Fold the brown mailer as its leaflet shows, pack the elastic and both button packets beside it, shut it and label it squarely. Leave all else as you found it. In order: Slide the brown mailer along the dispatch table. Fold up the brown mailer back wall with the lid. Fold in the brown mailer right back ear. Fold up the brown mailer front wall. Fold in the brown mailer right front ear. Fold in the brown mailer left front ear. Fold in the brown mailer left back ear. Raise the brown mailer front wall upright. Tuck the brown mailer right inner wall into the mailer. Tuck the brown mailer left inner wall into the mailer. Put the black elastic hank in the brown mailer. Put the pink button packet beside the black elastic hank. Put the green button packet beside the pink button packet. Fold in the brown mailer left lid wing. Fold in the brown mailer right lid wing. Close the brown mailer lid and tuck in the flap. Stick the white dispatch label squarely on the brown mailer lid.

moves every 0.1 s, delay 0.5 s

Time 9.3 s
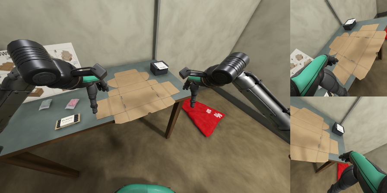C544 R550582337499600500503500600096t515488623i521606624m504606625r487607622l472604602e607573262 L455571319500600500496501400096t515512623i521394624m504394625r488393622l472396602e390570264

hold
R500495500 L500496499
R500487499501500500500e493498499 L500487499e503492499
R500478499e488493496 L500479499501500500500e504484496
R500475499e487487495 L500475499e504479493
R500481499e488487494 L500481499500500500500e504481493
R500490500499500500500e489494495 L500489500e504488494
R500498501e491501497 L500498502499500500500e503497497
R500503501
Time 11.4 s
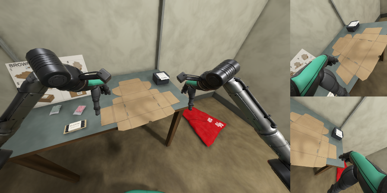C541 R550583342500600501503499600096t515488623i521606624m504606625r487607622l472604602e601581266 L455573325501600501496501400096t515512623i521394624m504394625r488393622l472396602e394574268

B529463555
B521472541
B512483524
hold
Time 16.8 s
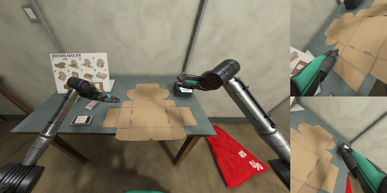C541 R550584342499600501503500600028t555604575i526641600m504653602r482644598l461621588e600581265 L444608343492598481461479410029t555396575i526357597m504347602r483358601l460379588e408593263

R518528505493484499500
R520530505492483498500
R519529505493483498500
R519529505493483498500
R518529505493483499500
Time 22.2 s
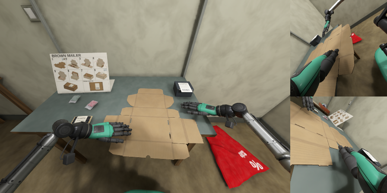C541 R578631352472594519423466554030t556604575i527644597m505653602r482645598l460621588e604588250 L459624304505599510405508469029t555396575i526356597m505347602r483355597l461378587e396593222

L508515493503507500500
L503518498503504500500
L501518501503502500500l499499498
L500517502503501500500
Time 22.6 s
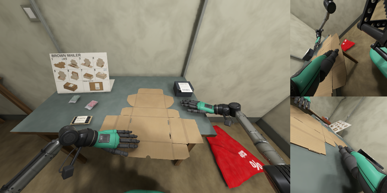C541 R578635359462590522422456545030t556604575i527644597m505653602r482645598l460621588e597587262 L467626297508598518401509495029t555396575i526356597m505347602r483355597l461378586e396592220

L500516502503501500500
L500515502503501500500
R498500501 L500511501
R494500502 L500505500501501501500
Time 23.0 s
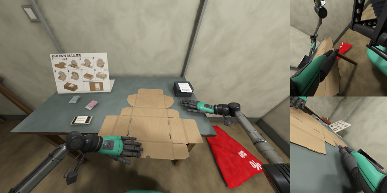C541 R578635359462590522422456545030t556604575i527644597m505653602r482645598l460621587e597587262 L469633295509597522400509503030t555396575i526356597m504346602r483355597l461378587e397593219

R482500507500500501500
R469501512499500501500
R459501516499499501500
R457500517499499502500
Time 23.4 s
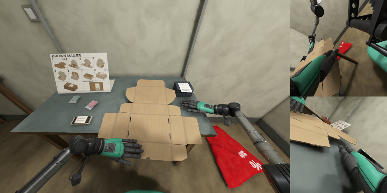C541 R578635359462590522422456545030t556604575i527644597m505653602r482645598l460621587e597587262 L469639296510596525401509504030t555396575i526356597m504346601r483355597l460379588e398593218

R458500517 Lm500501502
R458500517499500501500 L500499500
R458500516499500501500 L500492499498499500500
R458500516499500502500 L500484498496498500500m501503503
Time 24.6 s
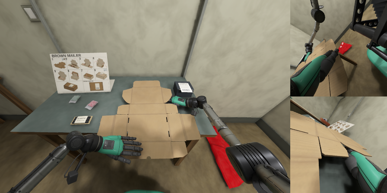C541 R541636374458589518423455545030t556604575i527644597m505653602r482645598l460622587e578587276 L469629296510598517400510500029t555396575i526356597m505348603r483355597l460379587e397593222

L508512532499497499500
R500499499 L504516515l500498497
Ri500500499 L501518504
L500518500
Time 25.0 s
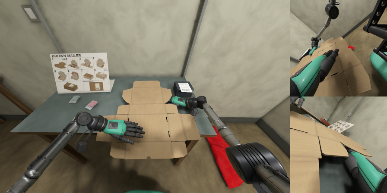C541 R541636373458589518423455545030t556604575i527644596m505653602r482645598l461622587e578587275 L472624314513599503401513491030t555396575i526356597m505347602r483355597l460379587e405598243

Ri500502497 L500519499m500500501
Rt499501500i500500499 L500520499m500501502
L500517498l500499498
Rt500501499 L500512498m499505506r500502503l500499498
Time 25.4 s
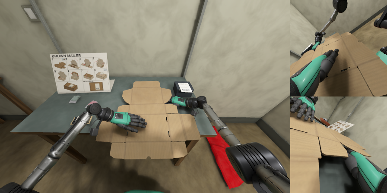C541 R541636373458589518423454545030t556604575i527643598m505653602r482645598l461622587e578587275 L474630324514599502402514488030t555396575i526356597m505347602r482355597l460379587e409599250

Ri499499501 Li500502503m499507508r500503504l500499497
Rt501500499 Lm499507509r500504505
Rt499500500 Li501503504m499506508r500505506l499498497
R493493502498495500500t501500499i500500501 L500509498i501504504m499507509r501506507
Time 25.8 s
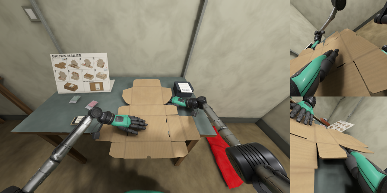C541 R541637374458589518423454545029t555604575i527643597m505653602r482645598l461622587e578587276 L474635324518598504402518488033t555396575i526355595m505342596r482352593l461378587e410600248

R484485503495490499500t501500499 L500511498m499510511r501506507l499498496
R483476498494486497500 L500513498r501506508l499498496
R491472489494486495500i501501499 L500515498i501504504m500511511r501506508l500500499
R499471483496486493500 Lm500510511r501506507
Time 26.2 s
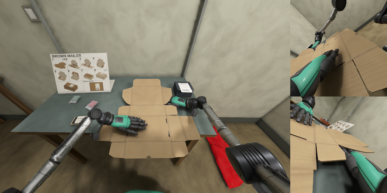C541 R541636374458589518423454545028t555604575i526642598m505653602r482645598l461622587e578587276 L474635324519598504403519488033t555396575i526355595m505342596r482352593l461378587e410600247

R503473482499486490500 Li501504505m499512513r501509509
R503475480502485488500e519496495 Ll500500499
R502479477504486488500 Li501504505m499512514r501507508l500497496
R502486472504488489500 Li501505506m500512514r501507508
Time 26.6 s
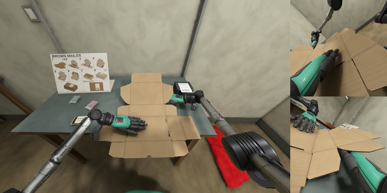C541 R536628372459591505415460535029t554604575i526642598m505653602r482645598l461622587e576581282 L475636324520598504403521488033t555396575i527354594m504343597r482353595l460378587e411601247

R502492468503491491500 L499512497m500512513
R502498468501493494500 Li501506507m500514514
R501501472500495496500 Lm499514515
R501501486499498499500t504499500 Li501506507m500515515
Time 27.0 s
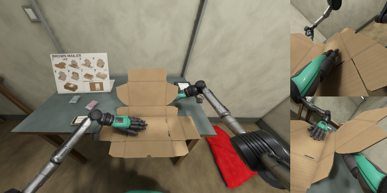C541 R538618363474596501405474516028t553605574i527643597m505653602r482645598l461622587e584580280 L475636325521598505403522488032t555396575i527355595m504344598r482354596l461380589e411601247

R500500503499501501500t506498500 Lr501507507
R500501524500504505500t507498500 Li501506507m500515515
R499503540500507508500 Li501506507m500516515r501507507
R499510543498510510500t504498500 Lm500516515r502507507
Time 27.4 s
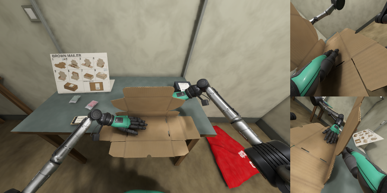C541 R539616351484599502401484506028t552605574i527643597m505653602r482645598l461622587e591583272 L475636325522598505403522488031t555396575i527356596m504344599r482354597l461379588e411601247

R498518537497513511500 Li501505505m500516516
R500528530498514510500t502499501 Lm500516516
R502535528500515509500t502499501 Lm500517516
R512535520502513506500t500500501 Li501506506
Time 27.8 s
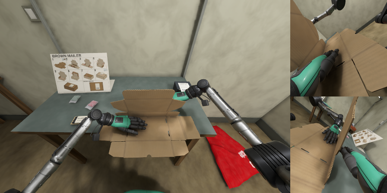C541 R538617358478598502403478511029t557604574i527643597m505653602r482645598l461622587e587582277 L475635325522598505403522488031t555396575i527356597m504345600r482355597l461379588e411601247

R524529511503510502500t497501500
R538519502504507497500t496502500 Lm500518517
R547510494503503494500t497501500
R550501487502501492500t496502500
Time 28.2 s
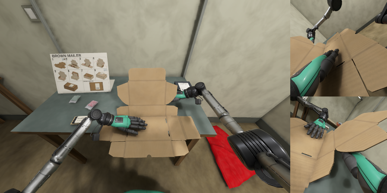C541 R538627371464593503411465530031t560602574i527643597m505653602r482645598l461622587e577579283 L475635325522597505403522488031t555396575i527356597m504345600r482356598l461379588e411601247

R548495482500500491500t497501500 Lm500518517
R543489476497500489500t501500500e537502472 Lm500519517
R539484472495500488500t501500500 Lr502506506
R527488478496500491500
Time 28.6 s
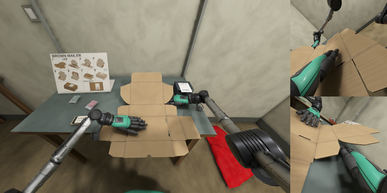C541 R552635372467594511414465537030t557603574i527643597m505653602r482645598l461622586e581580281 L475635325522597505403522488030t555396575i527357597m504345601r482356598l461379588e411601247

R512495490t499500500l499501499 Lm500519517
hold
Rl500501498
Rl500502497 Lm500520518
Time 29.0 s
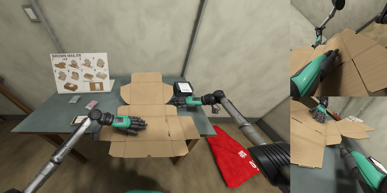C541 R571631363481598509410479538029t557604574i527643597m505653602r482645598l461622586e595581270 L475635325522597505403522488030t555396575i527357597m504346601r482356598l461379588e411601247

Rl500502498 Lr502505506
R500501502 Li501504505
R501501503 Lr502504505
hold
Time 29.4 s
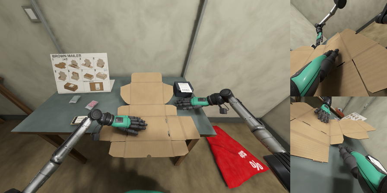C541 R574629360484598507409483538029t555604574i527643597m505653602r482645598l460623586e598581268 L475635325522597505403523488030t555396575i527357597m504346601r482356598l461379588e411601247

Rl500499500 Lm500521518
Rl500499501 Li501504504r502504504
Rl500499501 Li501503504m500521519
R496502499499501499500
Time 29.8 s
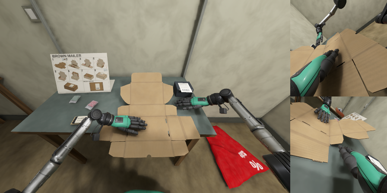C541 R574629360484598507409482538029t556604574i527643597m505653602r482645598l460624584e598581269 L475635325522597505403522488030t555396575i527357597m504346601r482356598l461379587e411601247

R486503491498503497500 Li501503503m500522519l499500500
R479501483497504495500 Li501504504
R482495480497504493500 Ll500500499
R488488481496502492500 Lr501504504
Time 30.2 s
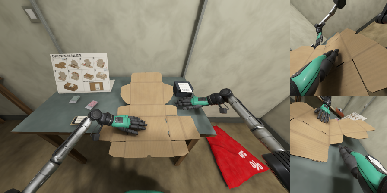C541 R574629360484598507409482538029t556604574i527643597m505653602r482645598l460623584e598581269 L475635325522597505403522488030t555396575i527357597m504346601r483356598l461379587e411601247

R494481481495501491500
R495477480495501490500i500501499 Li501503502m500522519l500500499
R494475480495502490500 Li500502502r501503503l499497496
R490476479495502491500i501501499
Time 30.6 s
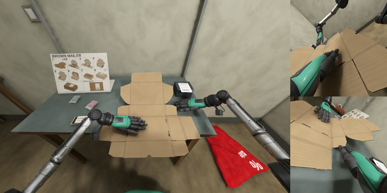C541 R568629354491599505410490543029t556604574i527643597m505653602r482645598l460623585e601583262 L475635325522597505403523488030t555396575i527357598m504346601r483356598l460379588e411601247

R486479479496502493500 Li501502501r501502503
R483483477497502495500i501501499 Li501502500
R481486475 Li501501499m500523519r501502503
R479488477498501499500i502501498 Li501501499r501502502
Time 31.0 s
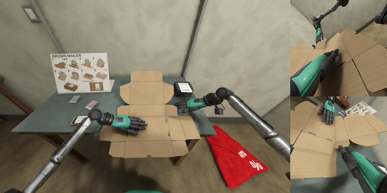C541 R566620346505600498411505545030t556604574i526643597m505653602r482645598l460623585e607580258 L475635325522597505403523488029t555396575i527357598m504346602r482356598l461381590e411601247

R473492486498503498500i502501498 Li501502500
R468495494497506496500 Lm500524520r501502501
R466497498495511494500i501500499 Lr501502502
R467500498494515492500i500499501m500500501 Lr501503503
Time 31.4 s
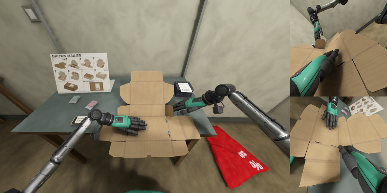C541 R560612336513599494413514548030t556604574i526644597m505653602r482645598l460623585e610577255 L475635325522597505403523488030t555396575i527357596m504346601r482355598l461380589e411601247

R470503499494516492500 Li500501502m500525521
R472505501494516493500i499500501m501500500
R474509504494515494500m501500500 Li500502503m501526522
R478510505495512495500 Li500502503r502503504
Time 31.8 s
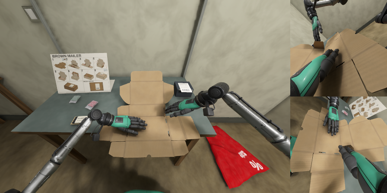C541 R548610331517598489419521554030t556604574i528644595m504653602r482645598l460623585e607579259 L475635325522597505403522488030t555396575i527357595m504345600r482355597l461380589e411601247

R487507504497507497500m501501499 Lm501527522
Rm501501498 Li500502503
Rm500502498 Li499503504
Rm500501499 Li499503505m501527522r501503503
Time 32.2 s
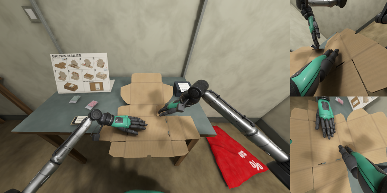C541 R536611330523594475436534569030t556604574i527644596m504653603r482645598l460623585e597582268 L475635325522597505403522488030t555396575i527357595m504345600r482355597l461380589e411601247

Li499503504m501527522
R500498500500499500500m500499500 Li499502503m501528522
R500490495501498501500
R499481490501496501500 L497513497
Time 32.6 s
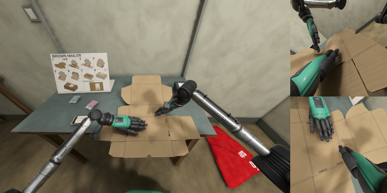C541 R533613330524593471441537572030t556604574i527644597m505654601r482645598l460623585e594583271 L475635325522597505403522488030t555396575i527357596m504346601r482355598l461380589e411601247

R499476486501495502500m499500500 L497509497497500510500m501527522
R501473485502493503500 L496504496
R505471482505490506500m500500501 L495494496497499509500i500501502
R508472482507489507500 L493485495498498508500r501501501
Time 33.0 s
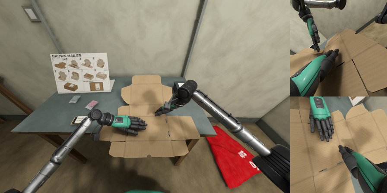C541 R533611329524593473440536571030t556604574i527644597m505653601r482645598l460623585e594583270 L475635325522597505403522488030t555396575i527356597m504346601r482356598l461380588e411601247

R506483488 L492478495498497506500i500499499m502523517r500498498l500498497
R502494496501498501500e507495496 L494479496i500498497m502519513r499498497
L497487498499499503500m501509506r499498498
R500501501 Li500499499m500487492
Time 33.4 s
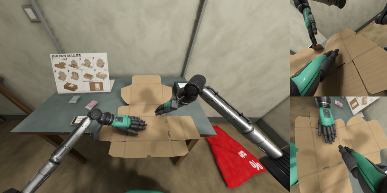C541 R533600323521596479431530566030t556604574i527644597m504654601r482645598l460623585e599580267 L474633323519598504403519487027t555396575i526358599m503350605r483357600l460379588e410600247

Lm499479485
Lm499481484
Lm499489490
Lm499492492
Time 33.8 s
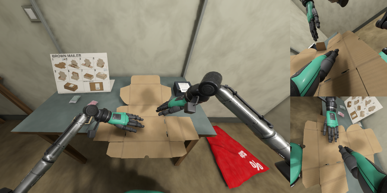C541 R535596320519597485426524563030t556604574i527644597m504654602r482645598l460623585e603579264 L472625322515599503402515484016t555396575i526356597m506374624r483356598l461380588e407598248

L499501500
R500500499
hold
hold
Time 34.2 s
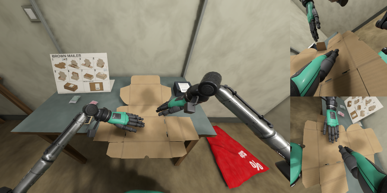C541 R535596320519597484426524563030t556604574i527644597m504654602r482645598l460623585e603579264 L472625322514599503402514484028t555396575i526356597m505351607r482355598l461380588e407598248

hold
B498499501
B488495507
B474490515
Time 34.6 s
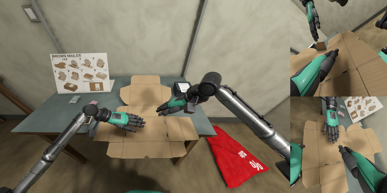C541 R535596320519597484426524563030t556604574i527644597m504654602r482645598l460623585e603579264 L472625322514599503402514484030t555396575i526356597m504347602r482355598l461380588e407598248

B463487520
B462487520
B471489516
hold
hold
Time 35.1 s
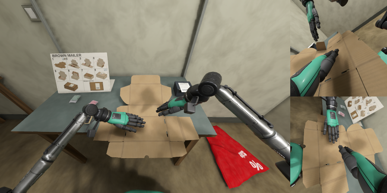C542 R535597319519597484427525563030t556604574i527644597m504654602r482645598l460623585e604579261 L472626321514599502402514484030t555396575i526356597m504346602r482355598l461379588e408598243

hold
hold
hold
hold
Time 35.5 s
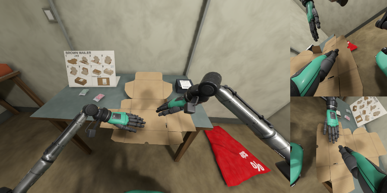C541 R535596320519597485426524563030t556604574i527644597m504654602r482645598l460623585e603579267 L472625323514599503402514484030t555396575i526356597m504346602r482355598l461379588e407599250

hold
hold
hold
hold
